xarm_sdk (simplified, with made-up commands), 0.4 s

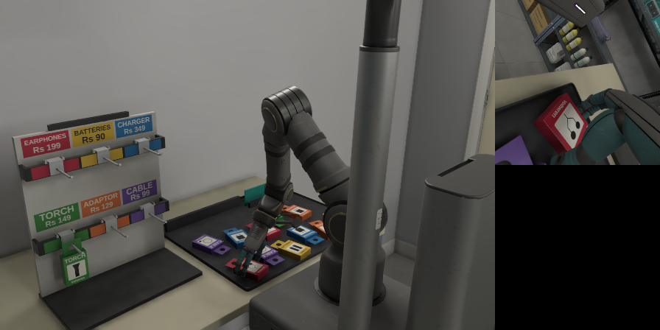R 367 8 21, 19 6 -98, -28 96 0, 65, tips 12 0 104, 18 78 105, 3 78 105. Base. Camera -415 714 682, 70 -63 -34, -67 -75 0
arm.set_servo_cartesian([367.2, 7.8, 21.3, 179.8, 11.6, -163.9])
arm.set_gripper_position(687)
arm.move_thumb(12.3, 0.1, 104.2)
arm.move_index(17.7, 77.7, 105.3)
arm.move_middle(2.9, 77.8, 105.3)
base.move(0.0, 0.0, 0.0)

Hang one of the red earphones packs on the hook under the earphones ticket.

arm.set_servo_cartesian([367.1, 8.2, 19.0, 179.9, 11.8, -163.9])
arm.set_gripper_position(673)
arm.move_thumb(12.3, 2.2, 104.2)
arm.move_index(17.7, 76.3, 105.3)
arm.move_middle(3.4, 76.4, 105.3)
base.move(0.0, 0.1, 0.0)
